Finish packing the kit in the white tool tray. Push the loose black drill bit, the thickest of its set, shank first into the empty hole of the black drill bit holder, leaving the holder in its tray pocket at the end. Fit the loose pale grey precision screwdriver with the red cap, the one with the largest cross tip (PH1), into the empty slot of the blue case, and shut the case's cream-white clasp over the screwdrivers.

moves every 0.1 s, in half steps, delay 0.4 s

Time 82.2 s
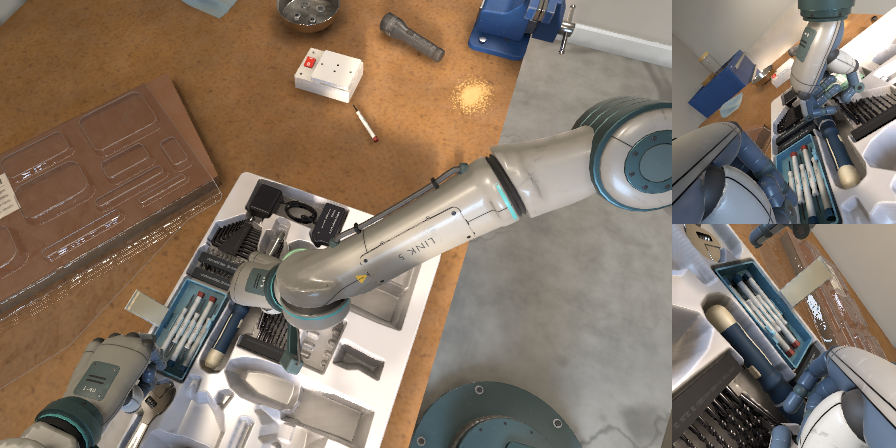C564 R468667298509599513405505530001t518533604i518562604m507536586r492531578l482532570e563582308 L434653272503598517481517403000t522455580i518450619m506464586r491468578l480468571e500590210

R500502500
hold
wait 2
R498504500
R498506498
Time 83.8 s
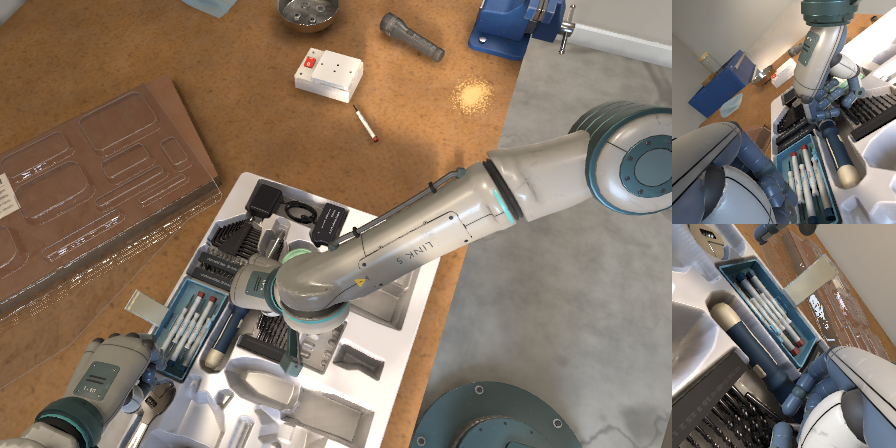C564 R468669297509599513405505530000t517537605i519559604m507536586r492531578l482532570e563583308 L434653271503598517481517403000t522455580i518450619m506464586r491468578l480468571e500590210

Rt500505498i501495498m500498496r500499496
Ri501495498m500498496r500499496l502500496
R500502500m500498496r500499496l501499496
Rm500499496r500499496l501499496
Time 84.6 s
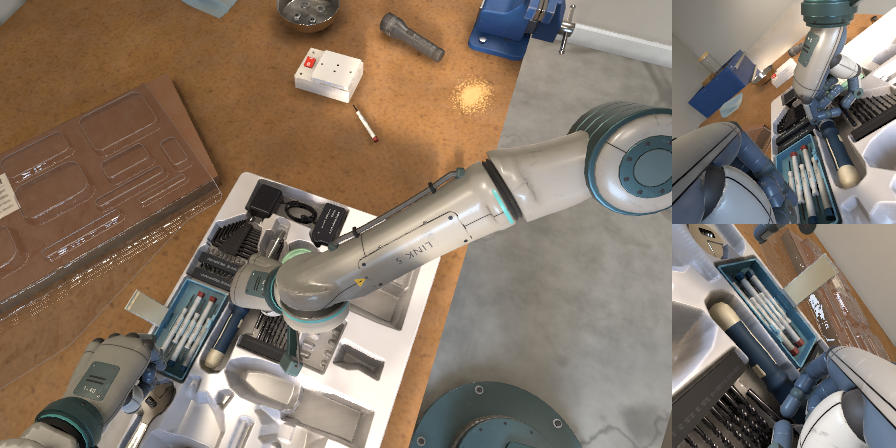C564 R467669297509599513405505530000t518538603i520557604m507533580r492530572l483531563e563583308 L434653271503598517481517403000t522455580i518450619m506464586r491468578l480468571e500590210

Rm500500497r500500496l500500498
Ri500495497m500500497
Rm500501498r500500497l500501499
R502500500m500501498r500501497
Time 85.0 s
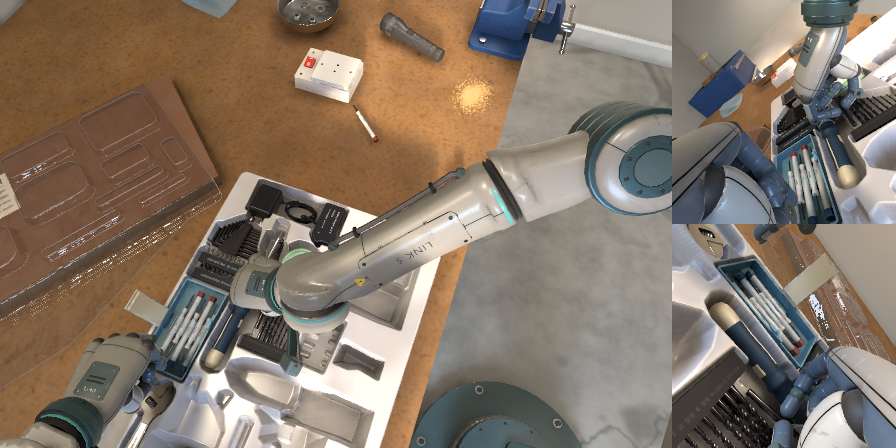C564 R467669297509599513405505530000t518538603i520557604m507532575r492528568l484530559e563583308 L434653271503598517481517403000t522455580i518450619m506464586r491468578l480468571e500590210

R500496500504500499500m500501498
R500492498509500497500
R501488494513500496500
R502488490515500494500i501497498
R500492488515500494500t501504498i501496498
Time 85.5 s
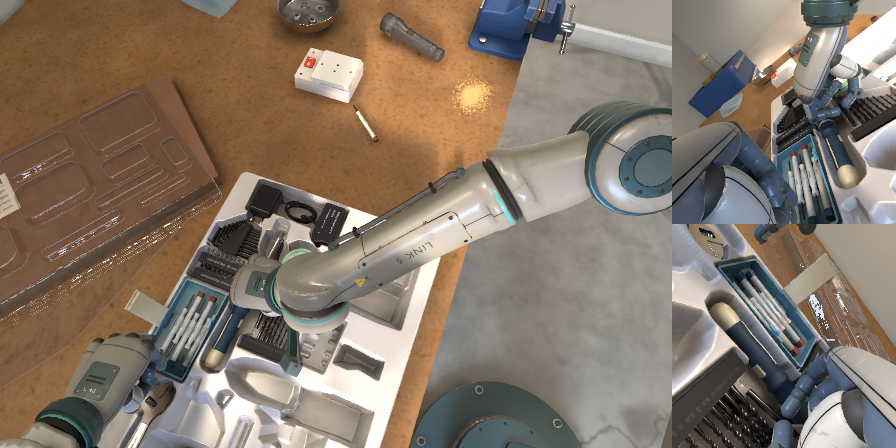C564 R467669297509599513405505530000t518538604i519557604m507532571r492528564l483531556e563583308 L434653271504598517481517403000t522455580i518450619m506464586r491468578l480468571e500590210

R498494489511500496500i501497499
Rt500503499i500497499
Rt500503499
Rt500503499i500497498
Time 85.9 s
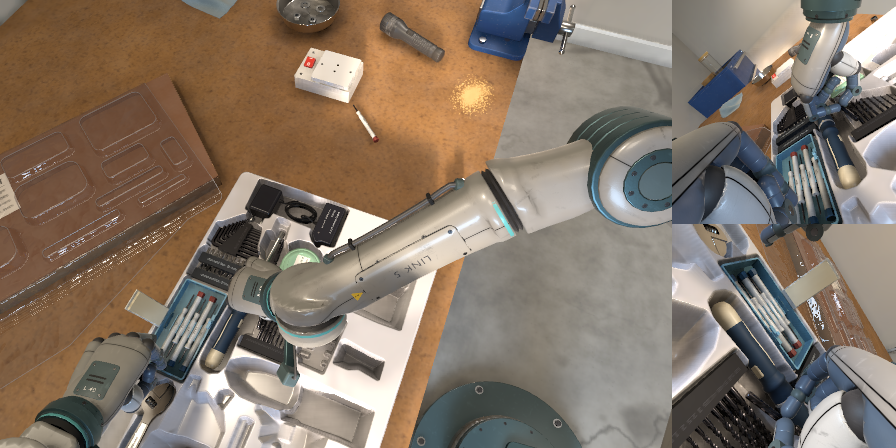C564 R468667297512597522405505530000t518540602i520554602m507533570r492529564l483531556e561581303 L434653272504598517481517403000t522455580i518450619m506464586r491468578l480468571e500590210

hold
R500494500
R500488500t500501500i500498500
R500480498496500499500i500499500m500500503r499500501l501500504
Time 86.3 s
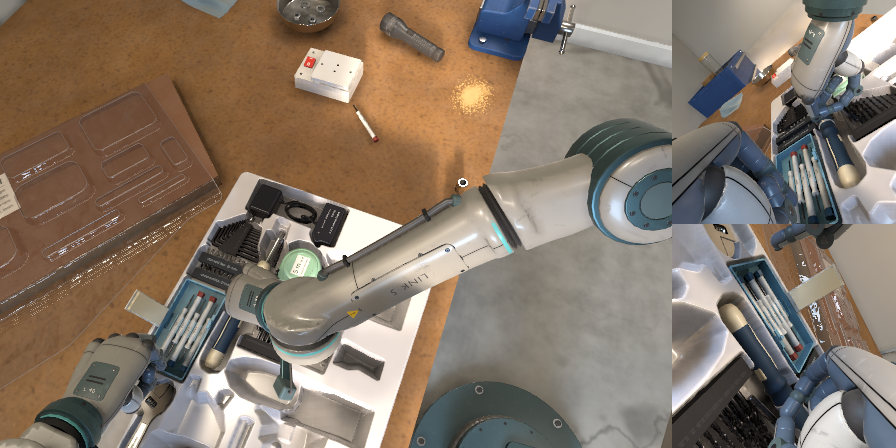C564 R468666296514595526405506531000t518541602i520553602m507533570r492529564l483531556e560581300 L434653271504598517481517403000t522455580i518450619m506464586r491468578l480468571e500590210

R499474494486498498500m500500505r499500503l501500505
R495470491481496495500m500501506r499501504l501500506
R495472493479496495500m500501505
R497480493483498495500r500500501l500500503
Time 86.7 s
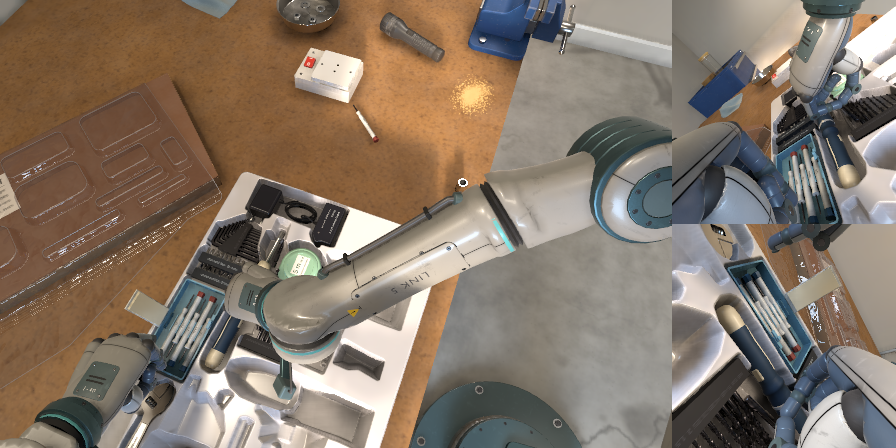C564 R468665296514595526405506530000t518541603i520553602m507533570r492529564l483531556e560580300 L434653271504598517481517403000t522455580i518450619m506464586r491468578l480468571e500590210

R498490498m500500502l500500503
hold
R500500500r500500499
Rr500500499
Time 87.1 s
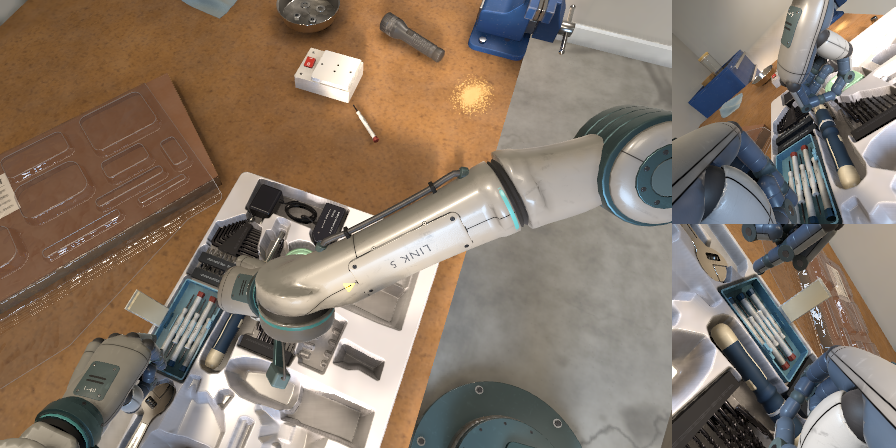C564 R467659294516598515405512527000t517541603i520553603m507533576r492530569l483531561e562580304 L434653272504598517481517403000t522455580i518450619m506464586r491468578l480468571e500590210

Rt500500501i500500501m500501501
Rt501492509i498510511m499503507r499500500
Rt497475517i498528518m498519532r499501502l501501502
Rt498459517i500542515m498548544r500501503l501500504
Rt499461509i504538505m499565534r500502504l500500505
Rt500473502i505521499m501552514r500501503l500500505
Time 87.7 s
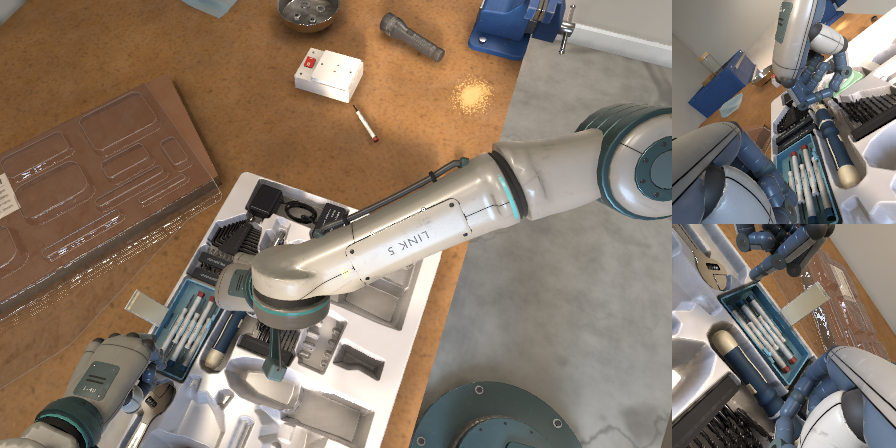C564 R467657293517598511405514527000t517541604i520553603m507533578r492530570l482531563e562580305 L434653272504598517481517403000t522455580i518450619m506464586r491468578l480468571e500590210

Ri505510497r499501503l500501502
Rt500494500i503504499m501510499l500501502
Rt499497499r500500502l500501502
Rt499511500i500490503m501489500
